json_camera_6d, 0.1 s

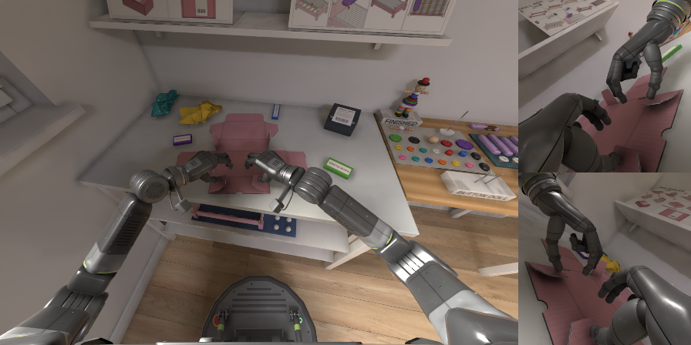R -15 -2 589, -38 21 90, -59 -80 -7, 40, tips 14 19 124, 24 74 125, 6 74 125, -10 40 66, -21 39 60. L -120 -2 589, 38 21 90, -60 80 7, 40, tips 14 -19 124, 24 -75 125, 6 -74 125, -10 -40 67, -22 -39 59. Base. Head 0 46. Camera 514, 0 -61 -79
{"right": {"position": [-0.015, -0.002, 0.589], "rotation": [-0.707, 0.559, -0.434, -0.594, -0.802, -0.065], "gripper": 0.040, "thumb": [0.014, 0.019, 0.124], "index": [0.024, 0.074, 0.125], "middle": [0.006, 0.074, 0.125], "ring": [-0.010, 0.040, 0.066], "little": [-0.021, 0.039, 0.060]}, "left": {"position": [-0.120, -0.002, 0.589], "rotation": [0.705, 0.563, -0.432, -0.596, 0.800, 0.070], "gripper": 0.040, "thumb": [0.014, -0.019, 0.124], "index": [0.024, -0.075, 0.125], "middle": [0.006, -0.074, 0.125], "ring": [-0.010, -0.040, 0.067], "little": [-0.022, -0.039, 0.059]}, "base": [0.000, 0.000, 0.000], "head": [-0.001, 0.798]}

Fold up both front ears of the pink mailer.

{"right": {"position": [-0.016, -0.001, 0.590], "rotation": [-0.707, 0.559, -0.433, -0.593, -0.802, -0.066], "gripper": 0.039, "thumb": [0.016, 0.020, 0.124], "index": [0.024, 0.074, 0.126], "middle": [0.006, 0.074, 0.125], "ring": [-0.010, 0.040, 0.066], "little": [-0.021, 0.039, 0.059]}, "left": {"position": [-0.120, -0.002, 0.589], "rotation": [0.705, 0.563, -0.431, -0.596, 0.800, 0.071], "gripper": 0.039, "thumb": [0.016, -0.021, 0.124], "index": [0.024, -0.075, 0.125], "middle": [0.006, -0.074, 0.126], "ring": [-0.010, -0.040, 0.067], "little": [-0.021, -0.038, 0.060]}, "base": [0.000, 0.000, 0.000], "head": [0.000, 0.798]}
